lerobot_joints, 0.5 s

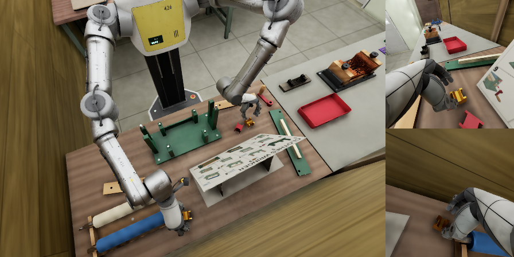R joints 74 34 -77 32 -100 41 -145, 883 -224 884, 4 17 -98, 97 -24 0, 47, tips 13 19 134, 26 82 135, 6 82 135, -11 43 71. L joints 100 41 -126 104 -112 77 9, 587 267 877, 42 2 -91, 4 -100 0, 46, tips 14 -20 134, 25 -82 136, 6 -82 135, -11 -44 71. Torso joints 727. Base. Camera 914 -155 1687, -42 13 -90, 39 92 -5
{"right_j1.pos": 74.0, "right_j2.pos": 34.5, "right_j3.pos": -76.5, "right_j4.pos": 32.5, "right_j5.pos": -99.9, "right_j6.pos": 40.6, "right_j7.pos": -145.1, "right_grip.pos": 45, "right_thumb_x.pos": 13.4, "right_thumb_y.pos": 19.2, "right_thumb_z.pos": 134.2, "right_index_x.pos": 25.6, "right_index_y.pos": 81.9, "right_index_z.pos": 135.3, "right_middle_x.pos": 6.4, "right_middle_y.pos": 81.9, "right_middle_z.pos": 135.0, "right_ring_x.pos": -10.9, "right_ring_y.pos": 43.4, "right_ring_z.pos": 71.4, "left_j1.pos": 100.2, "left_j2.pos": 41.5, "left_j3.pos": -125.9, "left_j4.pos": 103.9, "left_j5.pos": -111.9, "left_j6.pos": 76.7, "left_j7.pos": 9.5, "left_grip.pos": 44, "left_thumb_x.pos": 13.5, "left_thumb_y.pos": -19.9, "left_thumb_z.pos": 134.1, "left_index_x.pos": 25.3, "left_index_y.pos": -82.1, "left_index_z.pos": 135.9, "left_middle_x.pos": 6.3, "left_middle_y.pos": -82.0, "left_middle_z.pos": 135.0, "left_ring_x.pos": -10.9, "left_ring_y.pos": -43.6, "left_ring_z.pos": 71.5, "t1.pos": 726.7, "forward.pos": 0.0, "left.pos": 0.0, "turn_left.pos": 0.0}

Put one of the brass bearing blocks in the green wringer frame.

{"right_j1.pos": 74.0, "right_j2.pos": 34.5, "right_j3.pos": -76.5, "right_j4.pos": 32.6, "right_j5.pos": -99.9, "right_j6.pos": 40.6, "right_j7.pos": -145.0, "right_grip.pos": 45, "right_thumb_x.pos": 13.5, "right_thumb_y.pos": 19.3, "right_thumb_z.pos": 134.9, "right_index_x.pos": 25.6, "right_index_y.pos": 82.1, "right_index_z.pos": 135.4, "right_middle_x.pos": 6.3, "right_middle_y.pos": 82.1, "right_middle_z.pos": 135.0, "right_ring_x.pos": -10.9, "right_ring_y.pos": 43.5, "right_ring_z.pos": 70.7, "left_j1.pos": 96.3, "left_j2.pos": 38.8, "left_j3.pos": -125.8, "left_j4.pos": 98.3, "left_j5.pos": -113.4, "left_j6.pos": 75.1, "left_j7.pos": 8.7, "left_grip.pos": 44, "left_thumb_x.pos": 13.5, "left_thumb_y.pos": -19.3, "left_thumb_z.pos": 134.9, "left_index_x.pos": 25.6, "left_index_y.pos": -82.2, "left_index_z.pos": 136.3, "left_middle_x.pos": 6.3, "left_middle_y.pos": -82.2, "left_middle_z.pos": 135.0, "left_ring_x.pos": -10.9, "left_ring_y.pos": -43.5, "left_ring_z.pos": 70.6, "t1.pos": 726.7, "forward.pos": 0.0, "left.pos": 0.0, "turn_left.pos": 0.0}
